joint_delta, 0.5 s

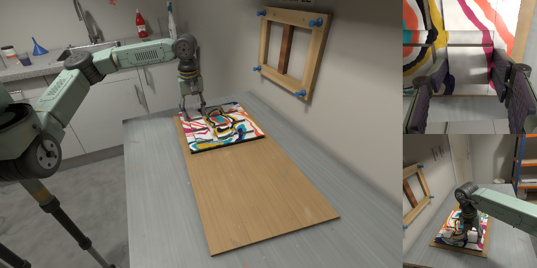R joints -74 102 82 99 76 96 69, 690 202 41, 0 0 -100, -100 8 0, 60. Torso joints 579. Base. Camera 525 -485 459, 21 78 -60, 94 -32 -8

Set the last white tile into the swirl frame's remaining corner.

R499517480493480518500499 B500500500
